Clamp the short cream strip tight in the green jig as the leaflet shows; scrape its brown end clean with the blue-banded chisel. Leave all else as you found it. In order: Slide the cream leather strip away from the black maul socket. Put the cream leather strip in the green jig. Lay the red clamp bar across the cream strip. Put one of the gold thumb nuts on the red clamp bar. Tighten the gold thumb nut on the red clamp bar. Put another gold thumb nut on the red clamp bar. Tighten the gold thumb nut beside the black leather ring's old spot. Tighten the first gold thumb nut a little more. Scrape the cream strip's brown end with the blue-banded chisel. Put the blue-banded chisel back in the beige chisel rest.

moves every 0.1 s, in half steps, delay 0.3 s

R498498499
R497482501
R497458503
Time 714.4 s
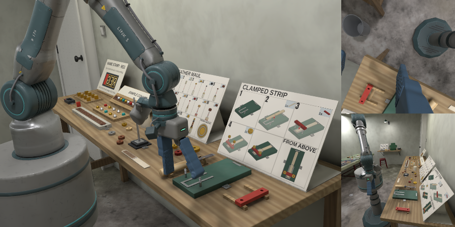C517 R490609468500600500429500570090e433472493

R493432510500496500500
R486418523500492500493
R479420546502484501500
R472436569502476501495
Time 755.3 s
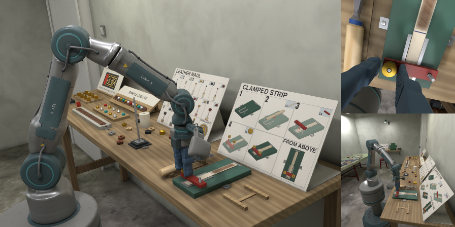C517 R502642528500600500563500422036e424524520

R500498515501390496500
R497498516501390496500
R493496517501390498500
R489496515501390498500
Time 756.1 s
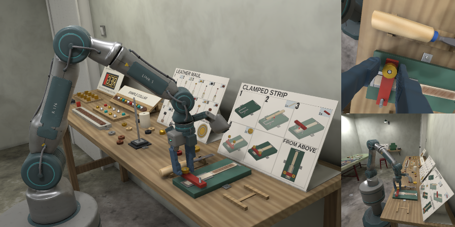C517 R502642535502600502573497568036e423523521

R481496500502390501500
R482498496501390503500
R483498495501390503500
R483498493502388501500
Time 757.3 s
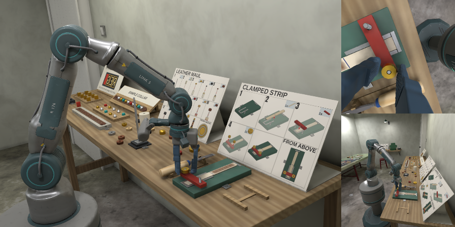C517 R495642531493600500401493490036e422523520

R510498488498390499500
R511498491498392499500
R510496495498406499500
R509496499498426499479
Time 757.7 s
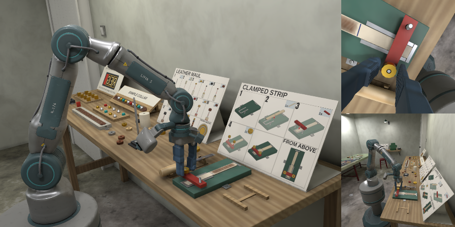C517 R497642528495600493441491420036e423523521

R505496504498458499500
R502498507
R499496502
hold
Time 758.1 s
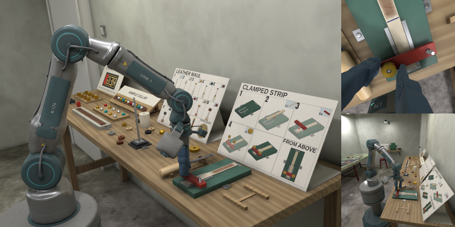C517 R499642528500600490502490400028e422523521

R498496499
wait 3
R496496499501524498500
R494496500501550498500
R489496501500580500500
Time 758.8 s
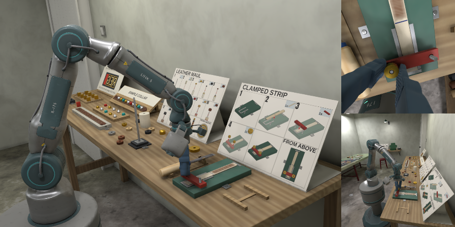C517 R499642528500600490503490401025e422523522

R489496503500602500500
R488496505500612500500
R489496507500614500500
R491496508500614500500
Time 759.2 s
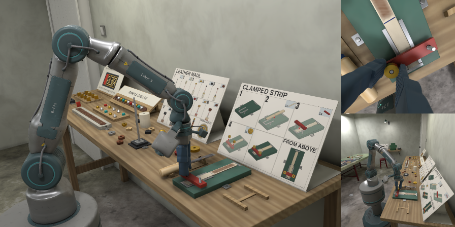C517 R498642529496600491461490409025e423523521

R493496510500616500500
R495496509502616501500
R497496510502614501500
R499496508500614500500
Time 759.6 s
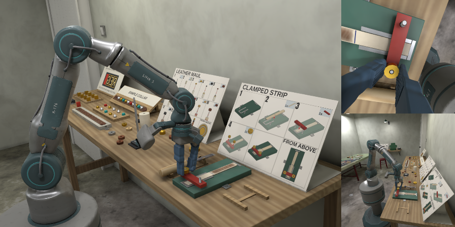C517 R496642531491600497403490478025e424524521

R501496509500616500500
R504496508502616501500
R504496506502614501500
R505496504502614501500
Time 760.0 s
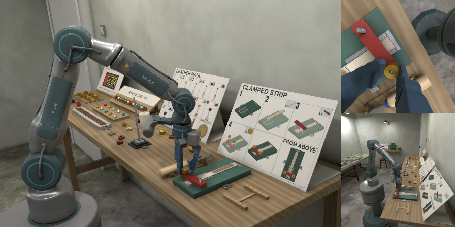C517 R497642534492600505418491557025e424523520

R506496500502614501500
R507496498502616501500
R508496496502616501500
R506496494502614501500
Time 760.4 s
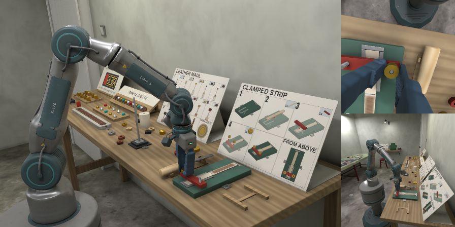C517 R499642535498600509477491597025e422523520

R504496493502614501500
R503496490500614500500
R502496488500614500500
R500496487500614500500
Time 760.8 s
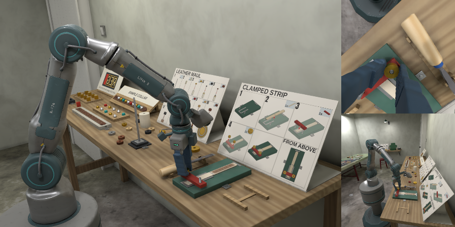C517 R502642534505600508557491582025e421522520

R498496487500614500500
R495496488500614500500
R494496487500614500500
R491496489500614500500
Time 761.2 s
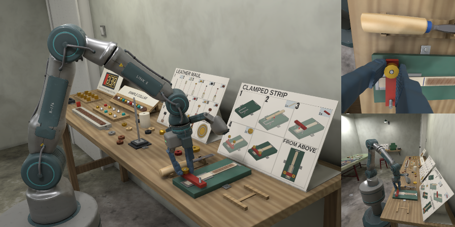C517 R503643532509600501599491512025e420522520

R488496490500610500500
R490496493500588500500
R491496495500564500500
R494496498500534500500
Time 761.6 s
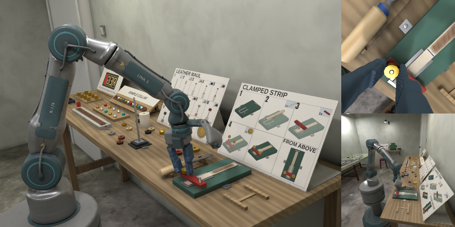C517 R502643529507600493568490427025e421522521

R496496499500512500500
hold
hold
R501496496500492500511
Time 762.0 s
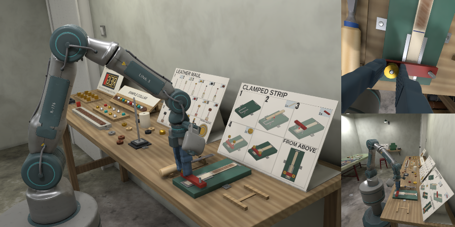C517 R501643529504600492543490410025e421523521

R504496495500482500500
R506496496498462499500
R506498500500438500500
R506498508500416500500
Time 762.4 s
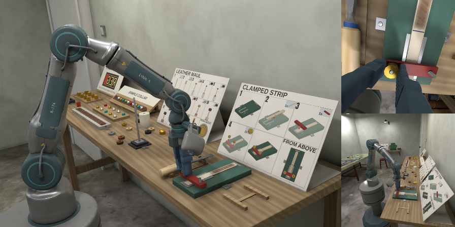C517 R501643529504600492547491412025e422523521

R506496513501400498500
R505496516501394498500
R503498516501392498500
R499498516500392500500
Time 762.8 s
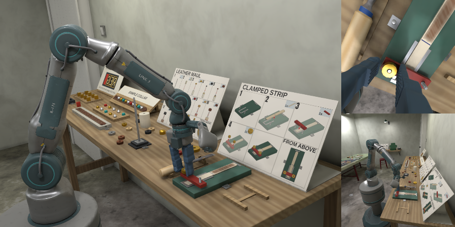C517 R503642529508600495584491446036e421522521

R495496517500392500500
R491496516501392498500
R488498513503392499500
R486498512502392501500
